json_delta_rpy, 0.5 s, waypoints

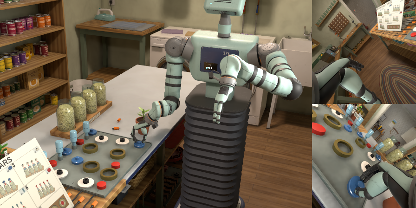R 381 -298 41, 0 0 -100, 9 -100 0, 23, tips 13 21 104, 18 57 106, 3 58 105. L 555 109 322, 0 0 -100, -100 0 0, 81, tips 13 10 103, 18 -89 104, 3 -90 105. Base. Camera 1834 340 901, -86 -33 -39, -36 93 2

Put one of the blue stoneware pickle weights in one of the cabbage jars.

{"right": {"position": {"x": 0.1, "y": -0.7, "z": -5.3}, "rotation": {"roll": 0.1, "pitch": -0.1, "yaw": 0.5}, "grip": 0.00, "thumb": {"thumb_x": 0.1, "thumb_y": 8.5, "thumb_z": -1.5}, "index": {"index_x": 0.0, "index_y": -8.9, "index_z": -1.7}, "middle": {"middle_x": 0.0, "middle_y": -5.9, "middle_z": -0.9}}, "left": {"position": {"x": 0.2, "y": -0.5, "z": 0.2}, "rotation": {"roll": 0.0, "pitch": 0.1, "yaw": 0.0}}, "base": {"forward": 0.0, "left": -0.1, "turn_left": 0.0}}
